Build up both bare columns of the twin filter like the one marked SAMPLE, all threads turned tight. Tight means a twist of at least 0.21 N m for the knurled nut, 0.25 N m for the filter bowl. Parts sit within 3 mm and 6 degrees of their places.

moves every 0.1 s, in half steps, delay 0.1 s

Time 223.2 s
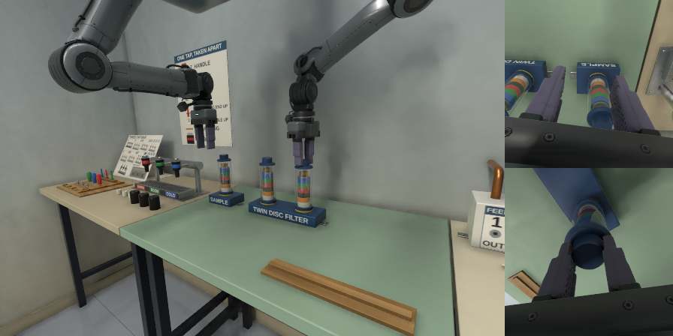C511 R540537442500600500594500535033e593433404 L458523466500600500429500571053e409470390

R498500501500606500500
R498500501500606500500
R498500501500608500500e498526481
R498500501500608500500
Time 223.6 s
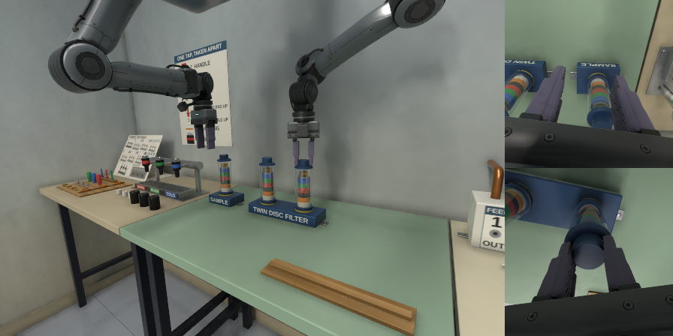C511 R540537441500600500589500454033e592440399 L458524466500600500429500571053e409470390

R498500501500608500500
R498500501500608500500e500508493
R498500501502608499500
R498500501500608500500e500500500
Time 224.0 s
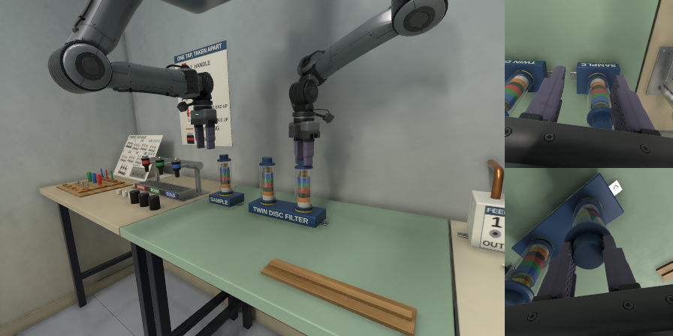C511 R540537441500600500525500403033e592444396 L458523466500600500429500571053e409470390

R498500501500608500500e502494503
R498500501500608500500e502496503
R498500501500608500500e500502497
R498500501500606500500e499502498
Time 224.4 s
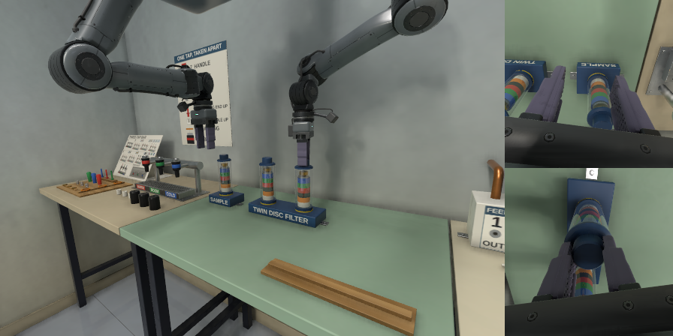C511 R540537441500600500445500416033e592443397 L458524466500600500429500571053e409470390

R500500500500608500500e501496502
R500500500500608500500e502500499
R500500500500586500500
R500500500500558500500
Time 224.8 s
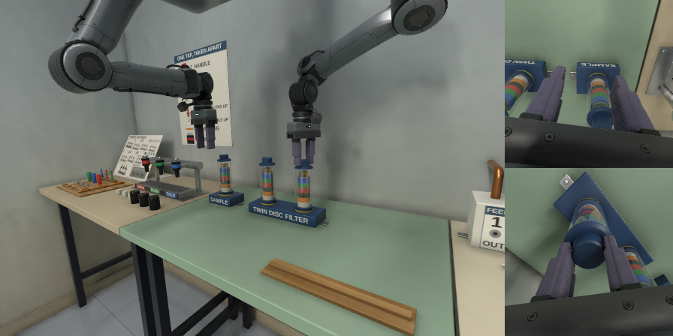C511 R540537442500600500403500478036e592444396 L458524466500600500429500571053e409470390

R500500500500530500500
hold
R500500500500504500500
hold
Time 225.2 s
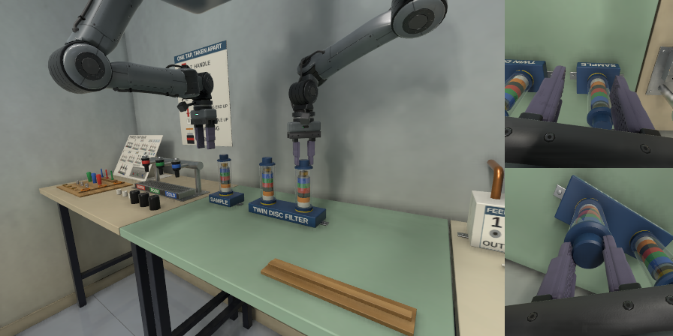C511 R540537442500600500400500496033e591445396 L458523466500600500429500571053e409470390

hold
R500500500500534500500e504486509
R500500500500562500500
R500500500500544500500
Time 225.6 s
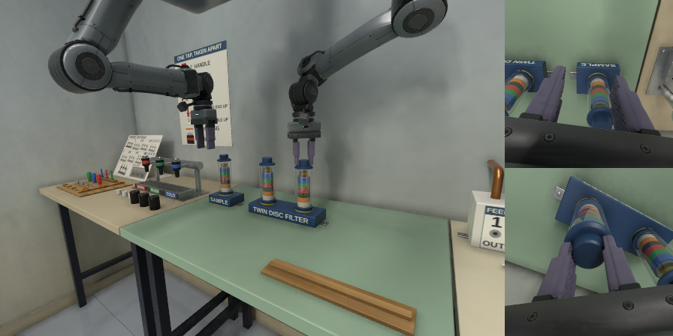C511 R540537442500600500401500513034e592444396 L458523466500600500429500571053e409470390

hold
hold
R500500500500506500519
hold
hold
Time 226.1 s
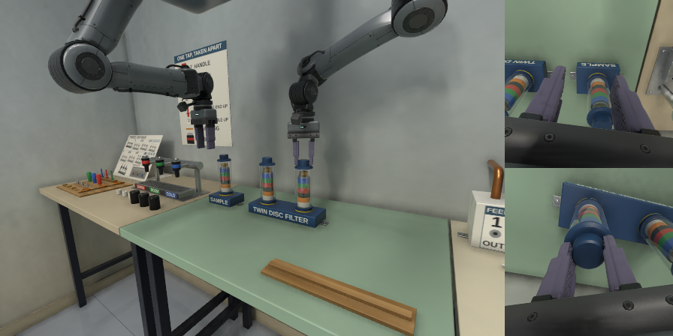C511 R540537442500600500403500524034e592444396 L458524466500600500429500571053e409470390

hold
hold
hold
hold
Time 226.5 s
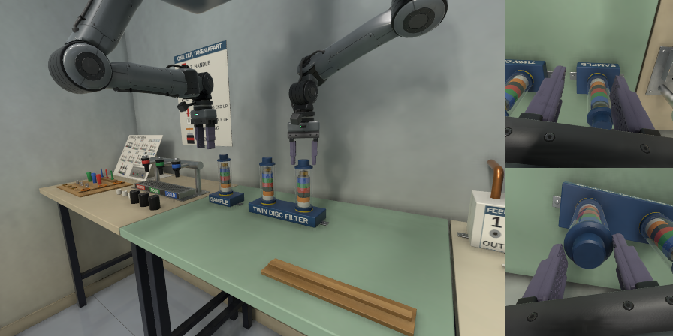C511 R540537442500600500403500526053e591444396 L458524466500600500429500571053e409470390

hold
R500484497e508488501
R503468488e521470504
R515468464e534464489
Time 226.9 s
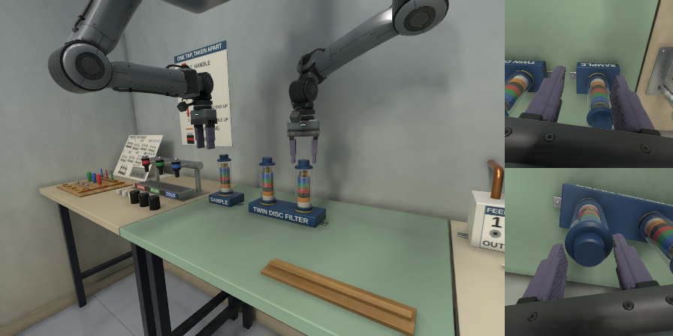C511 R540533440500600500404500526053e593441396 L458523466500600500429500571053e409470390

R523478438500500500500e542476463
R527484420e546486441
R530486413e546488431
R531486412
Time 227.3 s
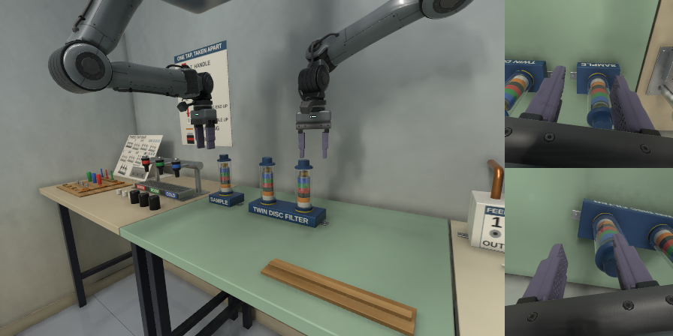C511 R546529424500600500404500526053e603437385 L458523466500600500429500571053e409470390

R531486412
R531486412
R531486412
R529486418
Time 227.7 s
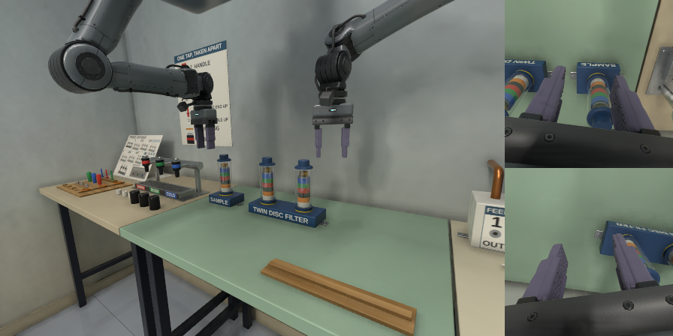C511 R553526404500600500404500526053e611433365 L458523466500600500429500571053e409470390

R526488428
R521492444
R514494462
R506498481
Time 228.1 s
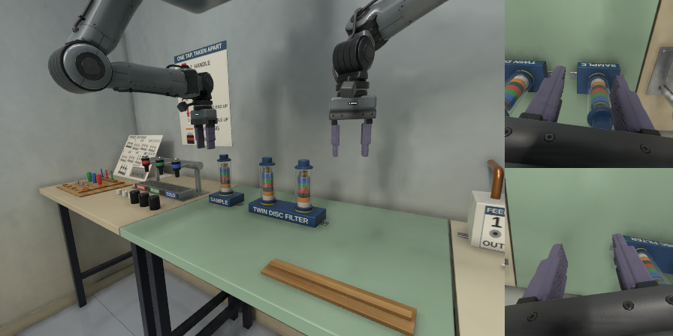C511 R558523391500600500404500526053e614429350 L458524466500600500429500571053e409470390

hold
hold
hold
hold
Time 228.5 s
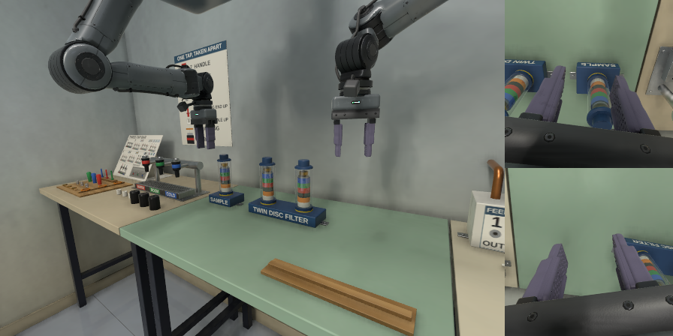C511 R558524391500600500404500526053e614429350 L458523466500600500429500571053e409470390

hold
hold
hold
hold
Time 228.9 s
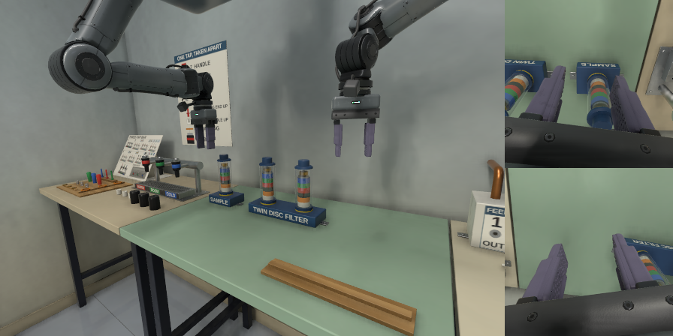C511 R558524391500600500404500526053e614429350 L458524466500600500429500571053e409470390

hold
hold
hold
hold
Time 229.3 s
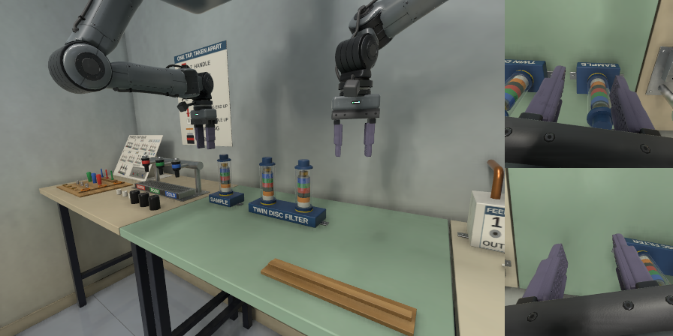C511 R558524391500600500404500526053e614429350 L458524466500600500429500571053e409470390

done
